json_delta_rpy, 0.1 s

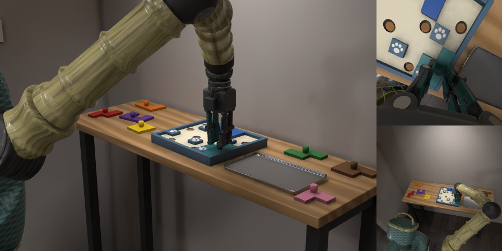R 663 -343 65, 1 0 -100, 5 -100 0, 27. Base. Camera -530 -1276 597, 71 63 -31, 66 -75 -1

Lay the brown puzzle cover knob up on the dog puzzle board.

{"arm": {"position": {"x": 0.8, "y": -3.2, "z": 1.7}}}
